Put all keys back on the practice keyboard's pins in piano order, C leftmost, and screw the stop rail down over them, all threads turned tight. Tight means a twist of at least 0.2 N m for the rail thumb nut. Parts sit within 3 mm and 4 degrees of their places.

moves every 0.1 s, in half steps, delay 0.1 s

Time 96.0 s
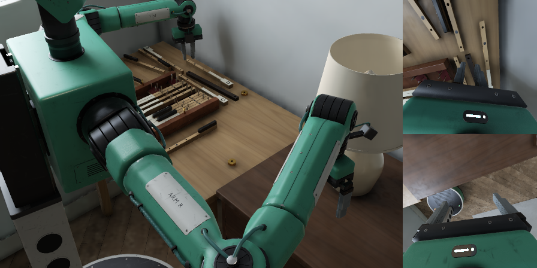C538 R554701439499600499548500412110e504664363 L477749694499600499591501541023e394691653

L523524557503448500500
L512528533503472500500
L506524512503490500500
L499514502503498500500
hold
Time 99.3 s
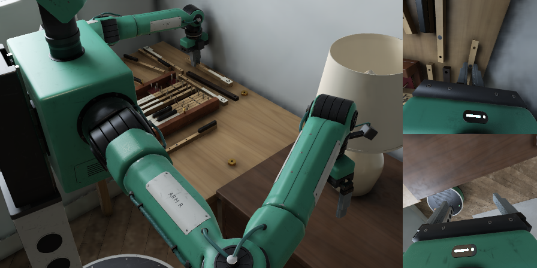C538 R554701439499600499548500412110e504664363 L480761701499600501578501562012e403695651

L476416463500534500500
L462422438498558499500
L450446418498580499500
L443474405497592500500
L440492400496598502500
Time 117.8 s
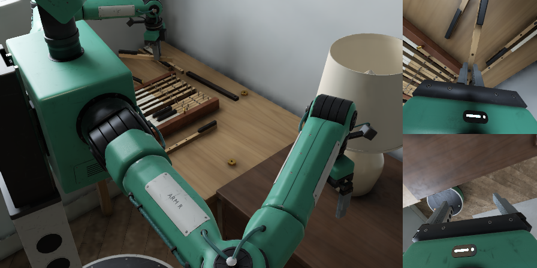C538 R554701439499600499548500412110e504665363 L448744677498600501514500599012e360678651

L564496374499418502500
L562498373499420502500
L559500380499424502500
L550510401500436500500e554538503
L537522427500452500500
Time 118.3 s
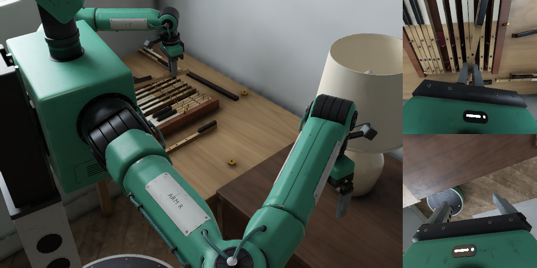C538 R554701439499600499548500412110e504665363 L464745646497600500447499585012e372688652

L518528458499474502500
L504528483499490502500
L500516497
hold
L497498500
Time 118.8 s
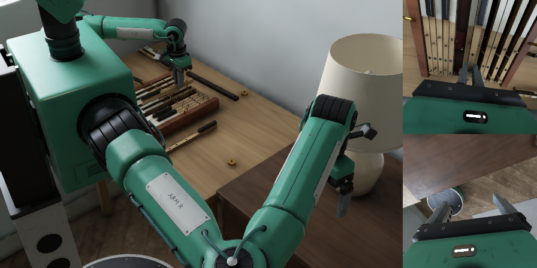C538 R554701439499600500548500412110e504665363 L466750640497600499437498578012e376691652

hold
hold
hold
hold
hold
L497498500
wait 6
L497502500
L497506500498498499500
L498508499
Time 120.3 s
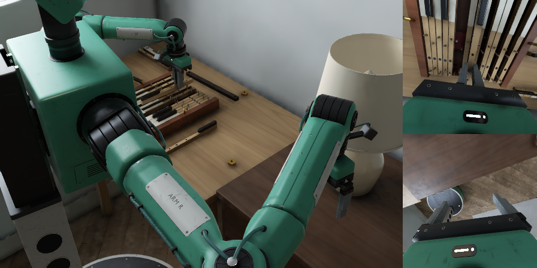C538 R554701439499600500548500412110e504665363 L466751641497600499437499578012e375691652

L500508500
L498510499
L498510499
L498510499501500498500
L497508500
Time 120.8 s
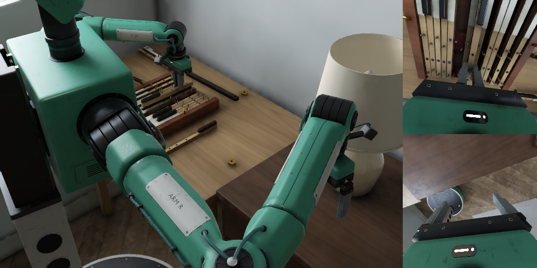C538 R554701439499600500548500412110e504665363 L466754641497600499436499577012e375692651

L497508500
L500508500
L500508500
L498512499
L498512499500500500500
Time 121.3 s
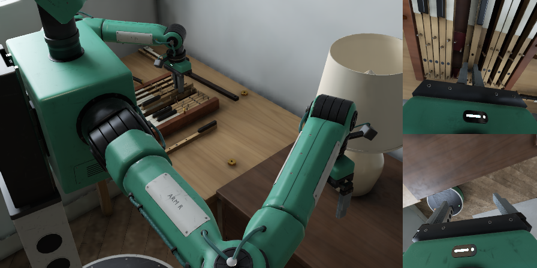C538 R554701439499600500548500412110e504665363 L466756641498600500436499577012e375693651

L497502500501500498500
hold
hold
hold
L498500499500500500511
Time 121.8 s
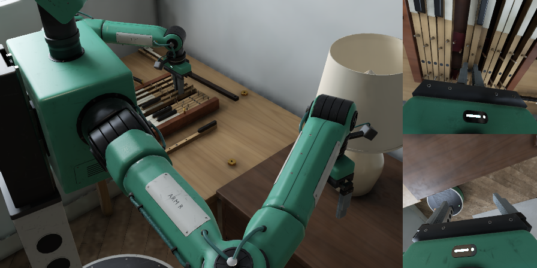C538 R554701439499600500548500412110e504665363 L466757641499600500436499577012e375693651

hold
hold
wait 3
L497490500
L497478500
L493462505500504500500
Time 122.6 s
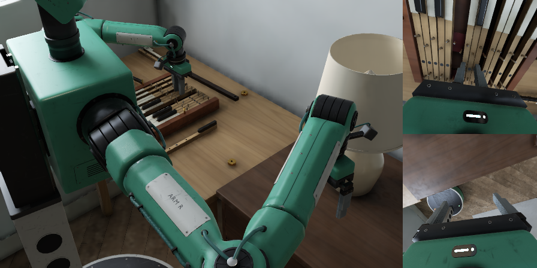C538 R554701439499600500548500412110e504665363 L466757641498600500436499577023e375693651

L483454512500510500500
L459466531501522498500
L433486551500536500500
L413496566498550499500
L403498578498556499500
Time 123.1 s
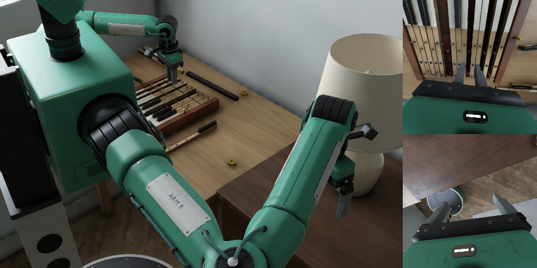C538 R554701439499600500548500412110e504665363 L458749647498600500450499586023e366685652

L397500582501558498500
L396500580501560498500
L397498579500560500500
L399498580500560500500
L397500582500560500500
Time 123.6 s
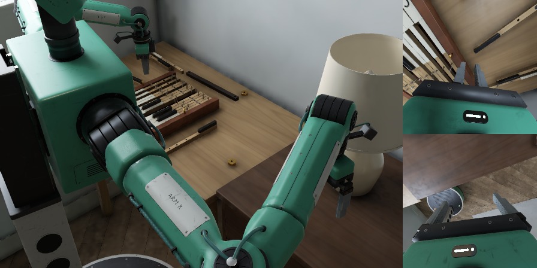C538 R554701439499600500548500412110e504665363 L429749671499600500507500600023e344662646

L399500580500560500500
L401498577500558500500
L404500574502556501500
L424510559503544500500
L446522541500532500500
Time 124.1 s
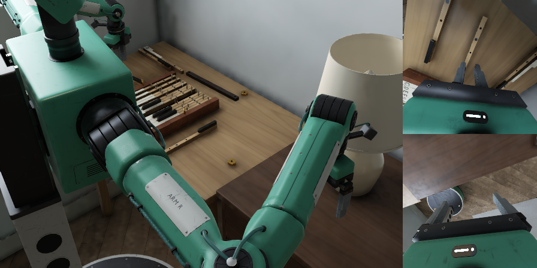C538 R554701439499600500548500412110e504665363 L403749692499600500557500582023e338651642

L471526520500518500500
L489522507
L498512499
hold
hold
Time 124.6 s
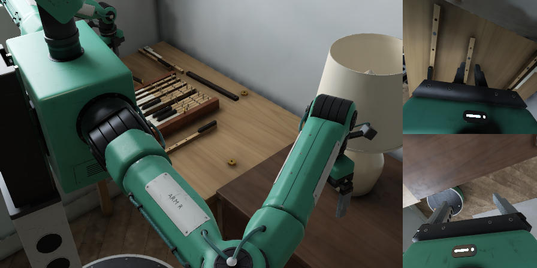C538 R554701439499600499548500412110e504665363 L397754697499600500566500575023e338653642

hold
L498498499
hold
hold
hold
L500498497
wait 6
L498508499
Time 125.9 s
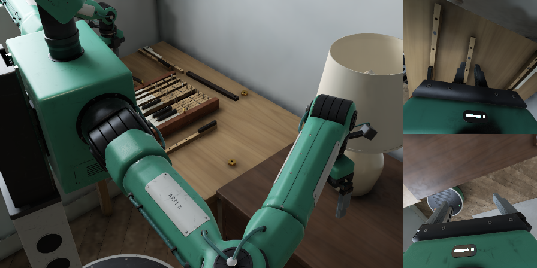C538 R554701439499600499548500412110e504665363 L397754696499600500565500576023e338653642

L497520497
L495530496
L497534497
L497532497
L498526499
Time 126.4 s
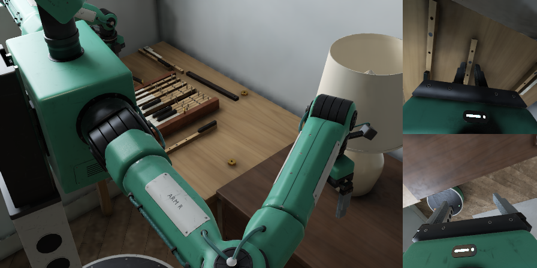C538 R554701439499600499548500412110e504665363 L397762696499600500566500576023e340656644

L498514499
L500508497
hold
hold
hold
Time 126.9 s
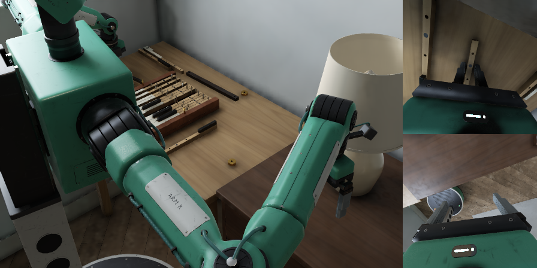C538 R554701439499600499548500412110e504665363 L397765696499600500566500576023e341658644

L498498499500500500478
hold
hold
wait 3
L498490499
L498476499
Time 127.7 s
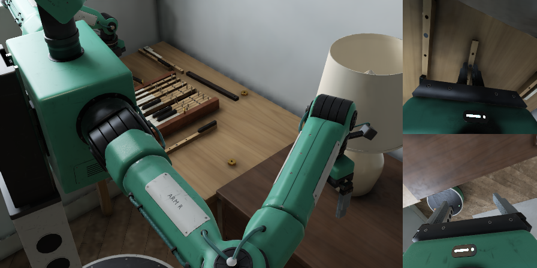C538 R554701439499600499548500412110e504665363 L397765696499600500566500576012e341657644

L498446499
L501418498500502500500e477472484
L510406490500510500500e478470482
Re502506501 L525410479500520500500e481476485
L552438455498542499500
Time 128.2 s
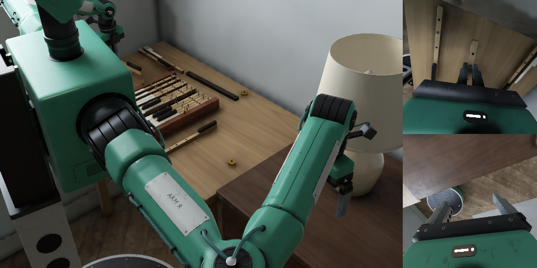C538 R554701439499600500548500412110e504666363 L399745694499600500571500570012e336650640

L582464438498562499500
L599488423497574500500
L605494418498580499500
L607498417498582499500
L607498417498582499500
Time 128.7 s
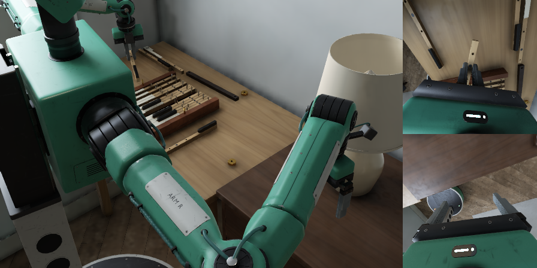C538 R554701439499600499548500412110e504665363 L425741674499600499600501509012e342659645

L607496417497582500500
L607498417497582500500
L604500420500580500500
L600506422500576500500
L579524435499560502500
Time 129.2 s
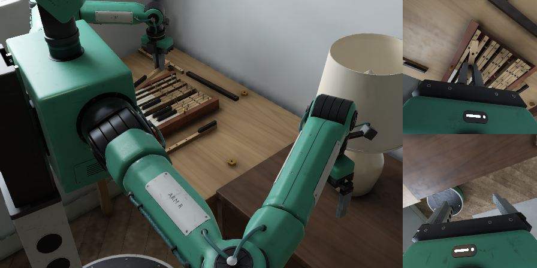C538 R554701439499600499548500412110e504665363 L454741652498600499578501438012e362680652

L556542453499544502500
L530540476498524499500
L509528489500508497500
L498514499
L497504500500500500500
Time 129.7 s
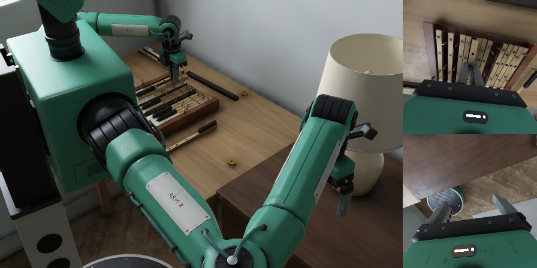C538 R554701439499600499548500412110e504664363 L462750646497600499564501423012e371689652

hold
hold
L498498499
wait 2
L497500500
L497506500
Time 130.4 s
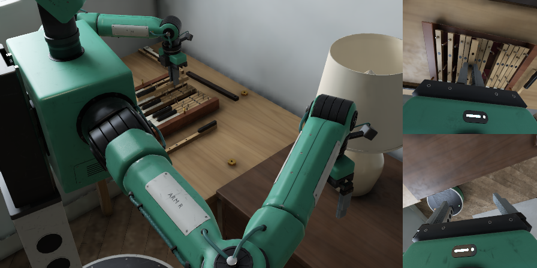C538 R554701439499600500548500412110e504665363 L462750646497600499564501423012e371689652

L497510500
L498510499
L500508500
L500508500
L498508499
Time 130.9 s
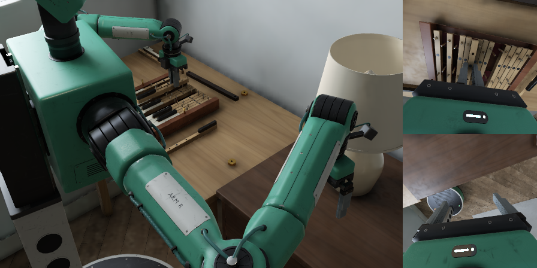C538 R554701439499600500548500412110e504665363 L462753646497600499564501423012e371689651

L498508499
L498508499
L498510499
L498510499
L497508500
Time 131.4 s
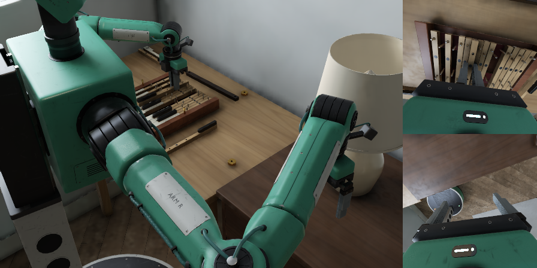C538 R554701439499600500548500412110e504665363 L462756646497600499564501423012e371690651

L497506500501500498500
hold
hold
hold
hold
L498498499500500500511
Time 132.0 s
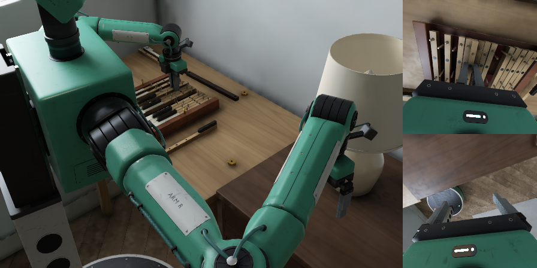C538 R554701439499600499548500412110e504665363 L462757646497600499564501423012e371691651

hold
hold
hold
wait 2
L498488499
L496474499
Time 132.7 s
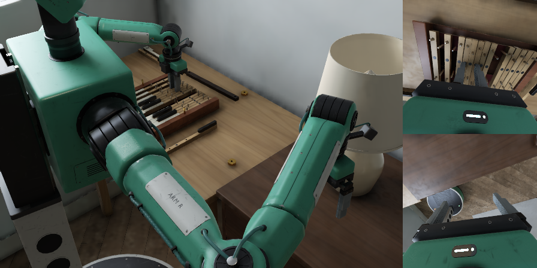C538 R554701439499600500548500412110e504665363 L462756646497600499564501423023e371691651

L489460504500496500500
L474456510500488500500
L442470527501472498500
L409490539500456500500
L387498550500444500500
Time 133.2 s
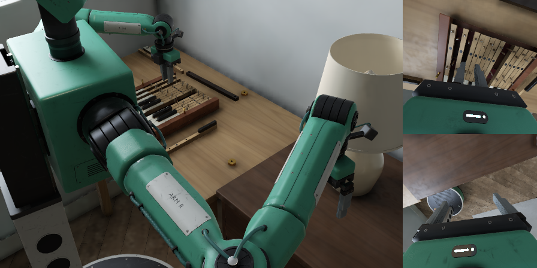C538 R554701439499600500548500412110e504665363 L450749651498600499578501437023e359680651

L379498554501438498500
L372498556500436500500
L372498556500436500500
L375500555500436500500e442406460
L375500555500436500500e449418458
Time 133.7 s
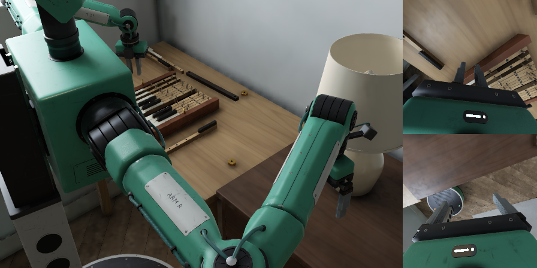C538 R554701439499600500548500412110e504665363 L420749665499600499599501486023e341657644

L375498555500438500500
L372498556502438501500
L372500556502438501500
L379502554502440501500
L401510543502450501500
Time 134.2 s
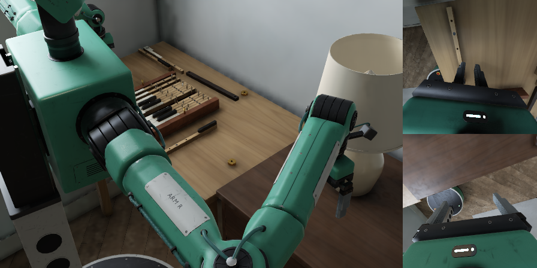C538 R554701439499600500548500412110e504665363 L383749682499600500587501548023e330636633

L429518530500464500500
L458524517500480500500
L483524505502492501500
L497514500
hold
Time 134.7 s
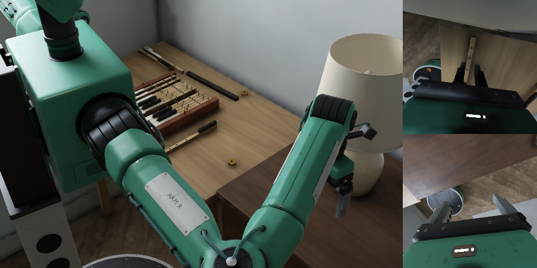C538 R554701439499600499548500412110e504665363 L373754687499600500577501563023e331637633

hold
hold
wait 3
L497510497
L497522497
L497532497
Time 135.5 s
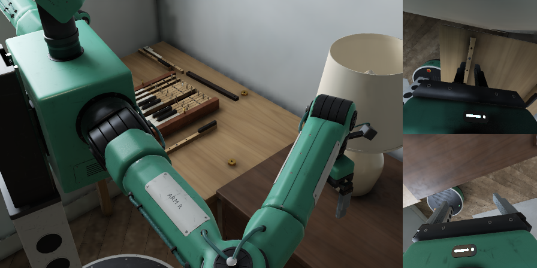C538 R554701439499600499548500412110e504665363 L373755687499600500577501563023e331637634

L497534497
L498532496
L498526499
L498516499
L498508499
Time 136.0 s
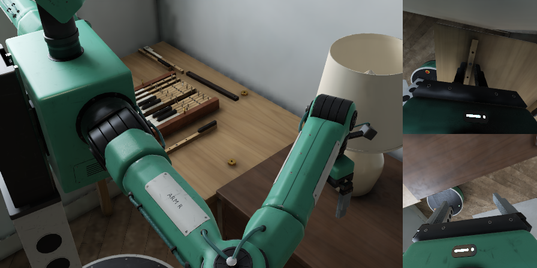C538 R554701439499600499548500412110e504665363 L372764687499600500577501563023e333642637

L498502499
hold
hold
L498498499500500500478
hold
hold
